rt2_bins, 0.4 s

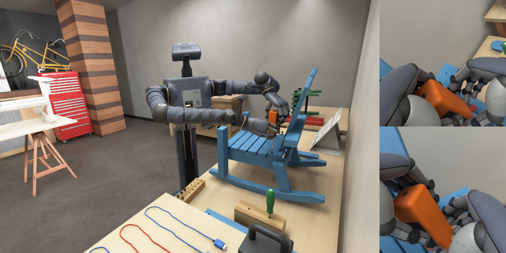R 559 240 360, -15 88 -44, 99 17 0, 36, tips 9 23 122, 22 74 126, 5 74 126, -13 65 121, -28 69 109. L 560 251 394, 2 0 -100, -100 -9 -2, 35, tips 26 -22 124, 18 -72 125, 2 -71 125, -13 -64 121, -28 -68 109. Base. Camera 1236 -391 664, -91 29 -30, 33 94 -7

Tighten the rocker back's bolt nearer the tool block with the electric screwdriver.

0 128 128 128 128 128 128 164 120 100 137 129 148 133 128 140 132 127 132 129 128 129 128 128 128 128 128 128 128 201 124 126 127 128 128 128 128 128 128 129 129 128 128 128 128 128 128 128
